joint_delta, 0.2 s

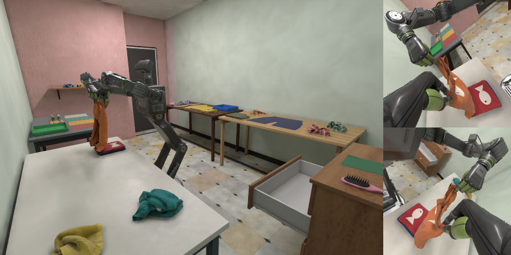R joints 97 37 -70 89 121 -86 -44, 451 -90 1178, 5 1 -100, -21 98 0, 0, tips 10 41 124, 17 49 125, 6 45 63, -10 43 56, -22 42 51. L joints 107 45 -81 109 113 -69 -12, 413 74 1177, 5 1 -100, -21 98 0, 0, tips 15 -41 125, 16 -56 127, 6 -45 63, -10 -43 56, -22 -42 51. Torso joints 456. Base. Camera 719 1575 1370, -57 -78 -27, -80 59 -2

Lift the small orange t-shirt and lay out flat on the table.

R486536491581502537549500t510540478i508462475m500500500r500500500l501499500 L483522500548503510510500t506459476i510542474m500500500r500500500l500500500 T501 B500500500
